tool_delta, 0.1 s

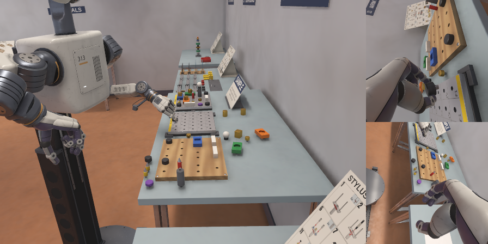R -319 335 622, 0 100 1, 55 0 84, 39, tips 15 20 124, 24 74 126, 6 74 125, -10 40 66, -22 39 59. L -71 522 1290, 66 75 6, -31 20 93, 13, tips 15 -28 124, 15 -66 125, 6 -45 63, -10 -43 56, -22 -42 51. Base. Camera 589, -2 39 92, 100 5 0

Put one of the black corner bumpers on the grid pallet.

R500500500t500500500i499500500m500501500r500500500l500500500 L504498502497486513487t502478493i503522492m500500500r500500500l501501500
